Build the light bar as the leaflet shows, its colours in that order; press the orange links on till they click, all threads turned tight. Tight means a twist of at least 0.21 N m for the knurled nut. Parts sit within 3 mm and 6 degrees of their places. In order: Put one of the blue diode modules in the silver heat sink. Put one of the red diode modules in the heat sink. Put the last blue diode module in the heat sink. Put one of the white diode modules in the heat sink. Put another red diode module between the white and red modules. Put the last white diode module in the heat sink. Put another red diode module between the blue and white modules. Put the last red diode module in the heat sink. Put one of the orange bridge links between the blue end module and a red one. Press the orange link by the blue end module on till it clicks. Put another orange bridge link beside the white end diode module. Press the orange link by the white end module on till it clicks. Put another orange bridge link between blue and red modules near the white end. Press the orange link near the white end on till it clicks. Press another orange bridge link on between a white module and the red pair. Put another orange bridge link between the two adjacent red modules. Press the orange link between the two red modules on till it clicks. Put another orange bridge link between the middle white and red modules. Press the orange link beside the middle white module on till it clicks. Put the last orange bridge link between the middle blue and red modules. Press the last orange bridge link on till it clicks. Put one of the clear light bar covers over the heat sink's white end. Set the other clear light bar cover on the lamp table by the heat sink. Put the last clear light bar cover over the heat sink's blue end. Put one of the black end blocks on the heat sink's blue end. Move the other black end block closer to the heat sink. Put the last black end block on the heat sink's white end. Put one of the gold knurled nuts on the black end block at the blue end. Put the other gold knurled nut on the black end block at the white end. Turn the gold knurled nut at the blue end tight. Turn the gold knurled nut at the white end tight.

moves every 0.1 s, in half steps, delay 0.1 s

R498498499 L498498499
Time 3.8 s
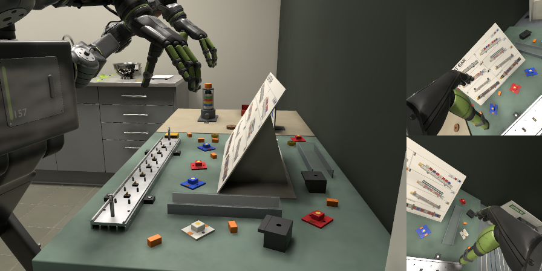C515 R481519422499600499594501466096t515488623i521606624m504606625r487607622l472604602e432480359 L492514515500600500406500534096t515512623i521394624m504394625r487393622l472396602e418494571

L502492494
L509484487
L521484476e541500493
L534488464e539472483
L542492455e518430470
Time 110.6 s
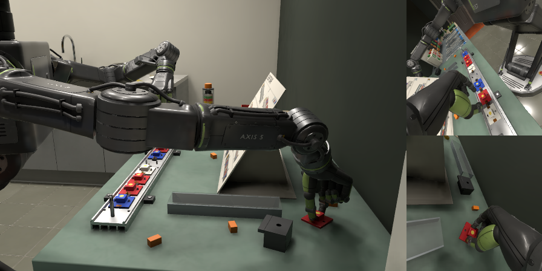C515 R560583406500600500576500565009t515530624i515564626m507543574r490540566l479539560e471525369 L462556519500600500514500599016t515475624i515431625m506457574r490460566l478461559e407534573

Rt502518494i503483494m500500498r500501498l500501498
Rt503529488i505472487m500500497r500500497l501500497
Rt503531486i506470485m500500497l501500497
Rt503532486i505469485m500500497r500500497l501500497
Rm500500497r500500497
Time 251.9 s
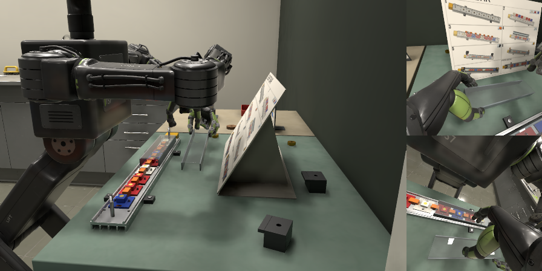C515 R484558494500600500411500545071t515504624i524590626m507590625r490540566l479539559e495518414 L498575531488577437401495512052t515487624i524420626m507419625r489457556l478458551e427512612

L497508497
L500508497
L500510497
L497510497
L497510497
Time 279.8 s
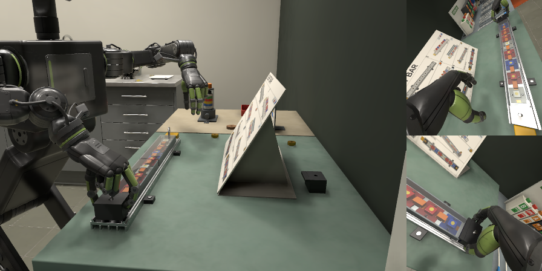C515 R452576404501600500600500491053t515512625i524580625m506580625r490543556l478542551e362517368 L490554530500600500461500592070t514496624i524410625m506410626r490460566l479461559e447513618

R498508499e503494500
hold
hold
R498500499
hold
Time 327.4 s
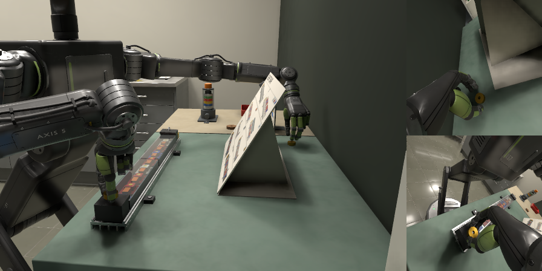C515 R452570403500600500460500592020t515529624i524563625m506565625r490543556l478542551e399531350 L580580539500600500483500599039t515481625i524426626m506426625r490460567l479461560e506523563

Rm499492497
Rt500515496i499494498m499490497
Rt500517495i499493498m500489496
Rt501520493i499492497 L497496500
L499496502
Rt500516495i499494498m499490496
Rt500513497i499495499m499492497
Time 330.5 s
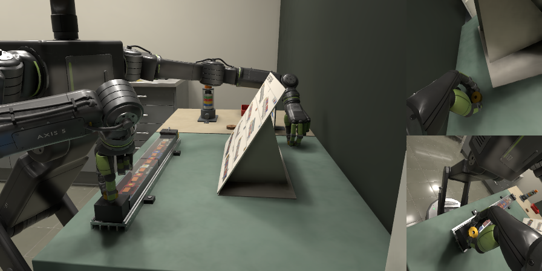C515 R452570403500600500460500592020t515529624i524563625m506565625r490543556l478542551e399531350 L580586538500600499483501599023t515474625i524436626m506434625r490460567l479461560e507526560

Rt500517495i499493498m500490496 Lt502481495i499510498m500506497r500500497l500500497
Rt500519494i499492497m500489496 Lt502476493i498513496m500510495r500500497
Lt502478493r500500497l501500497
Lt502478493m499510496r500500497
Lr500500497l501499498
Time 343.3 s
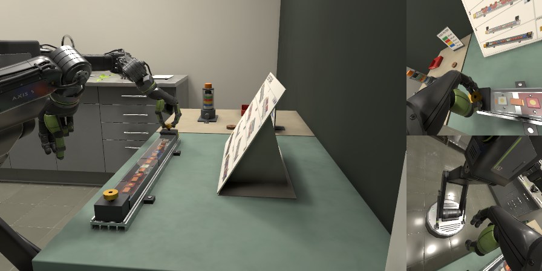C515 R413558431500600500432500573039t515520624i523573625m507574625r490541566l479539560e383527364 L468570540501600500408501460020t516471624i524437626m506435625r490457556l478458551e412518599

L499500504
hold
hold
Lt500479493i498513496
L499500502
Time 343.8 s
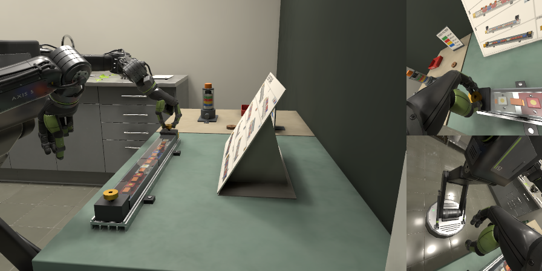C515 R413558430500600500432500573039t515520624i523573625m507574625r490541566l479539560e383527364 L468571540500600500408500460020t515471624i524437626m506435625r490457556l478458551e412518599

L499502502
L496504502
L496504502
L497504503
L497504503
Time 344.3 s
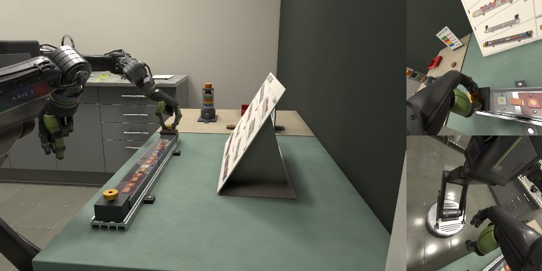C515 R413558430500600500432500573039t515520624i523573625m507574625r490541566l479539560e383527364 L468572540501600500408501461020t515471624i524438626m506435625r490457556l478458551e412519599

hold
hold
hold
R507490495t500497500i500503500m500503500
R520482486
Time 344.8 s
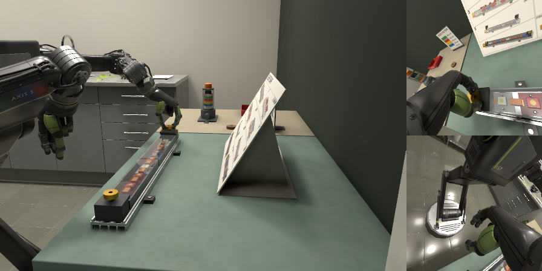C515 R413558430500600500432500573039t515520624i523573625m507574625r490541566l479539560e383527364 L468572540501600500408501461020t515472624i524438626m506435625r490457556l478458551e412519599

R546482469t500498500
R572488451
R587496440e534486519
R589500437500498500500e538464520
R591500436e540458524
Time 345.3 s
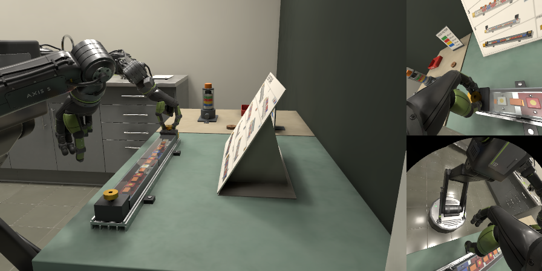C515 R431555418500600501432499573044t515517624i523576625m507577625r490541566l479539560e388525367 L468572540501600500408501461020t515472624i524438626m506435625r490457556l478458551e412519599

R591504436e549452532
R583522442e549466538
R569534451497498497500e548490542
R541538472
R512534492
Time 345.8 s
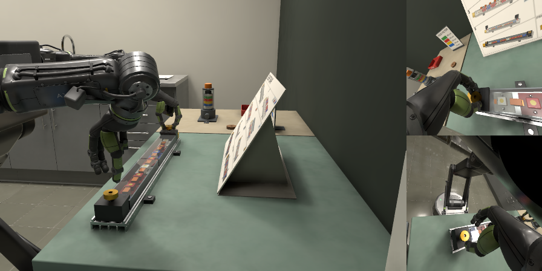C515 R452559403500600501431499573044t515517624i523576625m507577625r490541566l479539560e400516376 L468572540501600500408501460020t515472624i524438626m506435624r490457556l478458551e412519599

R500518500
R499504502
hold
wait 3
R497496503
R496496505
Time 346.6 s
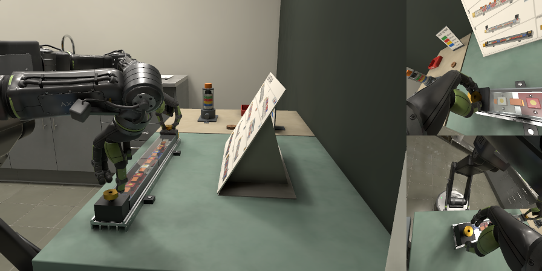C515 R454564402500600500431500572044t515517624i523576625m507577625r490541566l479539560e401518377 L468572540501600500408501460020t515472624i524438626m506435624r490457556l478458551e412519600

hold
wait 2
R496500502t500503500i500499500m500499500
R493504502t501508500i500497500m499497500r500500499l500500498
R492510503t500503500i500499500m500499500r500500501l500500499
R492516503t500498500l500500501
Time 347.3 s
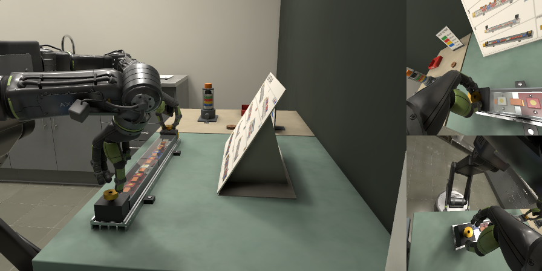C515 R453565402500600500431500572042t515519624i523576625m507576625r490541566l479539560e401518376 L468572540501600500408501460020t515472624i524438626m506435624r490457556l478458551e412519600

R493518502499500502500l500500501
R496518502
R499514502500500500500
R499508502
hold
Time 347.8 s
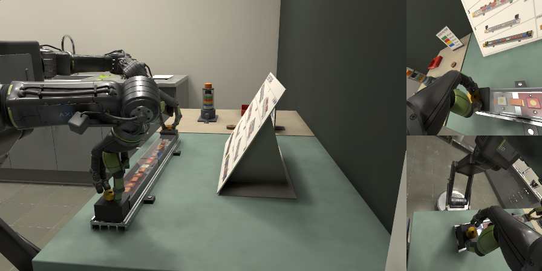C515 R452570403500600500431500572041t515519624i523575625m507576625r490541566l479539560e400521376 L468572540501600500408501460020t515472624i524438626m506435624r490457556l478458551e412519600

hold
hold
R497498500500502500500t500505500i500496500m500495500 L497502503500502500500
L499500502t501480494m500509497
R497496500500502500500t500505500i500496500m500495500 L499500502500502500500
R497496500500510500500t500504500i500496500m500495500 L499500502500510500500
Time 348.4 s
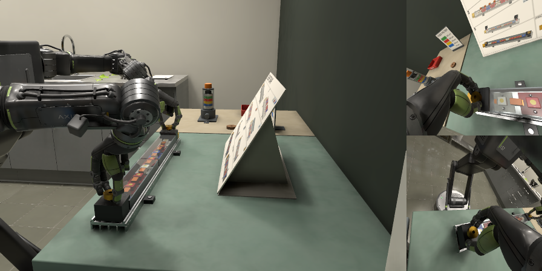C515 R452571402500600500432500573037t515521624i523573625m507573625r490541566l479539560e400521376 L468572540501600500408501461020t515472624i524438626m506435624r490457556l478458551e412519600

R498498499498550499500t500503500i500496500m500495500 L499500502502546501500t501481494i498511496m500508497
R498500499500592497500t500503500i500496500m500495500e435504446 L497502500503582503500
R497498500500604497500t500504500i500496500m499500500 L496500499502594501500
R497498500500602497500t500504500i500496500 L494502500500594500500i498510497e451486534
R500500500501596498500t500504500i500501500m500499499 L496502499500588500500
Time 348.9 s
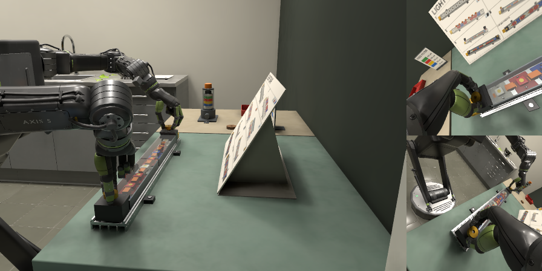C515 R452570403500600499481501598025t515527624i524567625m507568626r490541566l479539560e388522366 L468572540499600501401499511020t515472624i524439625m506436625r490457556l478458551e403518607

R501498498501588498500t500503499i500498499m500496499r500500499 L496502499500580500500
R501498498500584497500t501509497i499494498m500493498r500500497l500500498 L497502500499576502500
R498498499500582497500t502516495i498489497m500491497l501500497e443484477 L497502500499574502500
R498498499501580498500m500494498r500500497 L496502499498572499500
R498498499501580498500t502511497i499492498m500496499r500500497l501501497 L496502499498572499500e523502486
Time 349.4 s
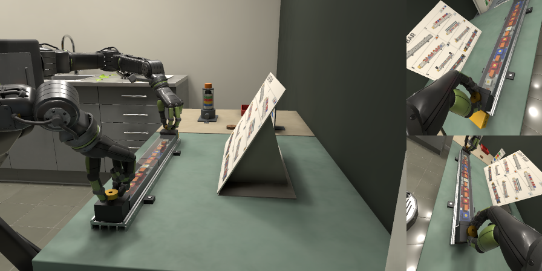C515 R452570402500600499554501584022t515529624i524567625m506566625r490541565l479539558e369519357 L468572540499600501430499571020t514472624i524439626m506435624r490457556l478458551e399517609

R500496500501578498500r500500497 L496502499500572500500
R500496500500578500500r500500497l500500498 L496502499500572500500
R500496500498578499500r500500497l500500498 L496502499499572502500
R500496500500582497500t502513496i498492498l500500498 L496502499500574503500e548502460
R501496498500588497500t503515496i498491498m500495498r500501497l500501498 L496502499502578501500
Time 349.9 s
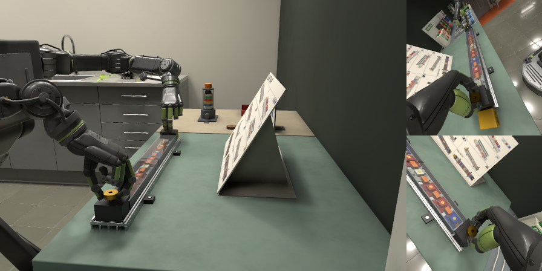C515 R452571403499600500598501518021t515529624i524566625m506565625r490540560l479540554e365517356 L468572540501600500496500600020t514472624i524439625m506436624r490457556l478458551e408519603

R501496498500594500500t503517495i498490498l500501498 L496502499500584500500
R503496500500604500500i498490497 L497502500500596500500
R503496500498614499500r499501499l500501499e597508545 L497502500500604500500e559498424
R501496498498618499500 L497502500502606501500
R501494498498594499500 L497502500502584501500
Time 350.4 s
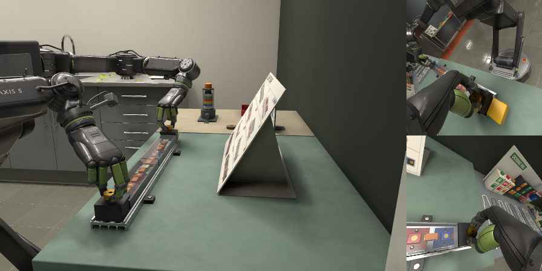C515 R452571403500600501573501432021t514528624i523564625m506564625r490541557l478541551e382520363 L468572540501600499572500570020t514473624i524440625m506436624r490457556l478458551e423519587

R501494498497548500500t505518495i499492498r500501499 L496502499502544501500
hold
hold
R500494497500502500500t507519494
hold
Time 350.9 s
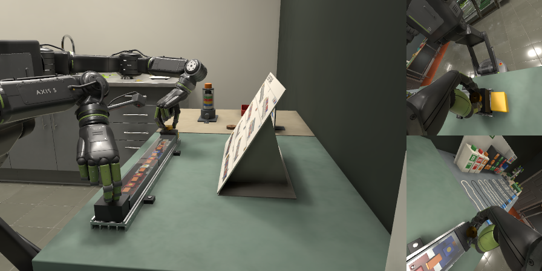C515 R452571403500600500539500408021t513528624i524564625m506564625r490543556l478542551e391522369 L468572540500600500592500538020t514473624i524440625m506436624r490457556l478458551e428519579

Lt502480495m500506498
R498498499 L497498500500500500500
hold
hold
hold
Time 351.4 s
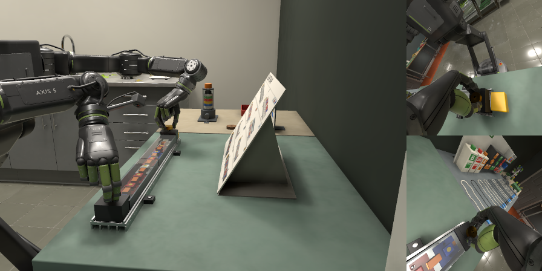C515 R452571403500600500538500407021t515528624i524565625m506564624r490543556l478542551e391522369 L468571541500600500592500538020t514473625i524440625m506436624r490457556l478458551e428519579

R501496498t503512497i499494498m500498499 L496502499t502487497i498506498m500504499
R503494497500492500500t501503500i500499500m500499500 L496502499500494500500t500497500i500501500m500501500
R504496498500452500500t500499500i500502500m500502500 L500502497500454500500t500501500i500498500m500498500
R503496500500408503500t500497500i500504500m500504500 L503502497500408500500t500503500i500496500m500496500
R499498502500388503500t500496499i500507500m500507500r500500501l500500501 L501500498500388500500t500506500i500491500m500493500r500500501l500500501e446504577
R497498500500386500500t500495499r500500503l501498503 L498498499498386499500t501506499i500488499m500492500r500502504l500502504
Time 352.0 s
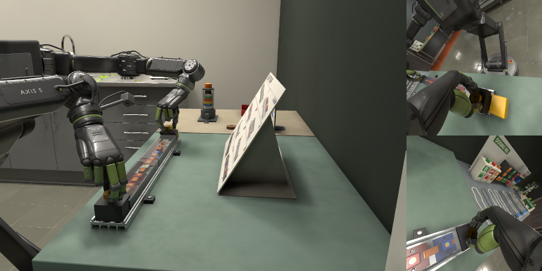C515 R453571403500600500568500427027t515525625i524567625m506566625r490543556l478542551e384521364 L468572540500600501573500568025t514475625i524437626m506433625r490457556l478458551e424520586

R497500497500394500500t500497500r500499503l501498505e418484466 L500498497498394499500t501503499i499488499m500495500r500501503l500501503
R497500497502404501500r500498507l500499503 L498498499498406499500t501500500i499491500m500499501r500502506l501502505
R497500497502410501500l500500502 L500498500498412499500i499498500r500500504l501500503e444488549
R497500497500416500500r500500503l500500502 L499498502498418499500t500499500i500503500m500501500r500500504l500499503
R498498499500422500500r500500502 L497496500498422499500r500500502l500500502
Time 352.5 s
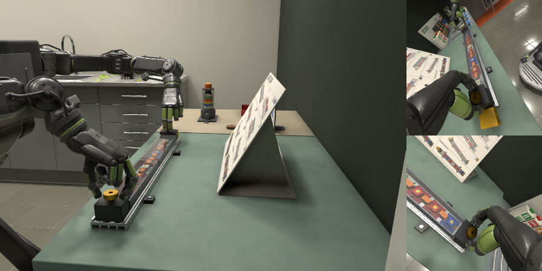C515 R452571403499600500599501514036t515521624i524572626m506572625r490540563l478540555e365518356 L468572540500600501486499599039t515480625i523423625m506427626r490459562l478460556e407519604

R498498499503424500500r500500502l500500502 L497498500498424499500i501503501r500500502
R498500499503424500500 L498498499498426499500
R498500499500424500500l500500502e532500509 L500496500500424500500r500500501l501500501
R497498500500424500500l501500501 L500498500499424502500r500501501l501500501
R499496502500422500500 L500498500498422499500
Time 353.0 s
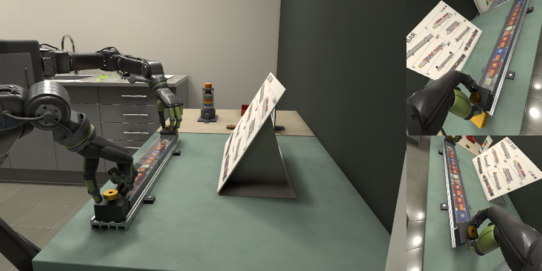C515 R452571403500600500565500576036t515521624i524572626m506572625r490541566l478540558e368519357 L468572540500600501424499565036t515479624i524427626m506428625r490459565l478460559e398516610

R496498502502422501500l501499501e561504524 L499498502498420499500
R497498500500414500500 L499496502498412499500
R498498499500402500500 L500496500500402500500e558502461
R499498502499394502500 L502496501500392500500
R499498502499388502500e591494566 L502498501500386500500
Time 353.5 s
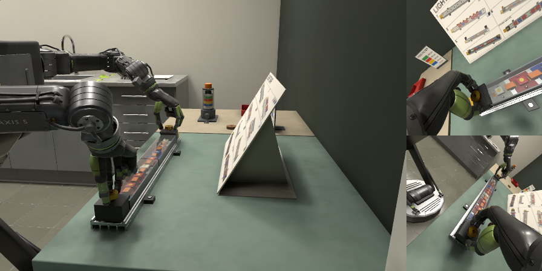C515 R452571402500600500490500599036t515521624i524572626m506572625r490541566l479539560e386520365 L468572540500600500400500491036t515479624i524428626m506428625r490460566l479460559e406517605

R500496500499404502500 L498500499500404500500
R499496502500446500500 L497498500500448500500
hold
L494498500502498501500
hold
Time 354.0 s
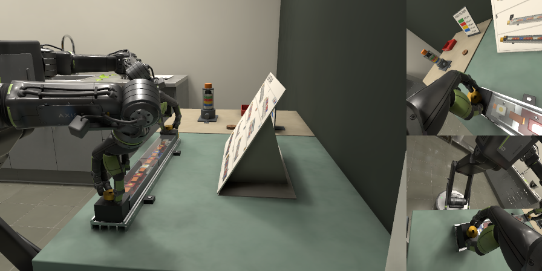C515 R452570403500600501431499572036t515521624i524572626m506572625r490541566l479539560e400519376 L468572540500600500427500432036t515479624i524428626m506428625r490460566l479460559e419519593

L500498500
hold
hold
R498500499 L500498500
hold
